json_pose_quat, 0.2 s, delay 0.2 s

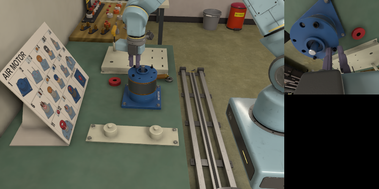R 520 -221 112, 0 0 -100, 95 -31 0, 15. Base. Camera 463 624 574, 3 -81 -58, -100 -5 2
{"arm": {"position": [0.520, -0.221, 0.112], "rotation": [0.000, -0.810, -0.586, 0.002], "gripper": 0.015}, "base": [0.000, 0.000, 0.000]}

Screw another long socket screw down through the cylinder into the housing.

{"arm": {"position": [0.520, -0.228, 0.111], "rotation": [-0.001, -0.489, -0.872, 0.002]}}
